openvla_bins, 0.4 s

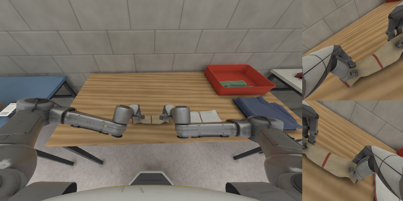R 91 115 685, -14 65 74, -4 -75 65, 0, tips 18 48 131, 21 64 136, 7 63 136, -11 57 131. L -82 113 686, 14 66 74, -3 75 -66, 1, tips 16 -35 134, 24 -53 135, 9 -52 136, -11 -51 132. Base. Head 0 49. Camera 643, 0 -66 -75

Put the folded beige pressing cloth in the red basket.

128 113 113 128 128 128 0 128 128 128 128 128 128 128 128 128 128 128 128 128 113 113 128 128 128 0 128 128 128 128 128 128 128 128 128 128 128 128 128 128 128 128 128
